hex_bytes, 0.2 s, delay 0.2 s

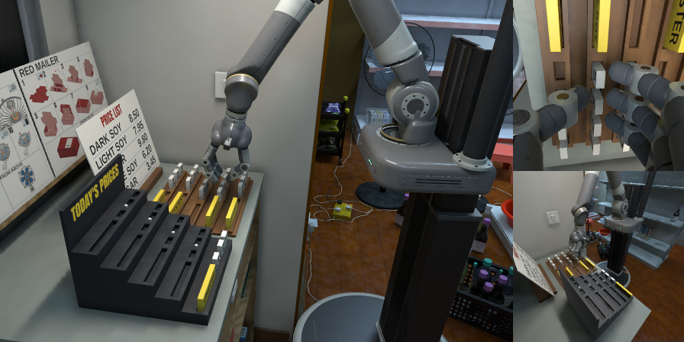R -74 586 1105, -17 98 2, -97 -17 15, 16, tips 0 -21 176, 30 19 178, 0 18 178, -30 19 178. Base. Camera 1541, 2 46 89, 100 -4 0

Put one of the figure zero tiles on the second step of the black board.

694829851800800800E4E800800800800800800800800800800800800800800800
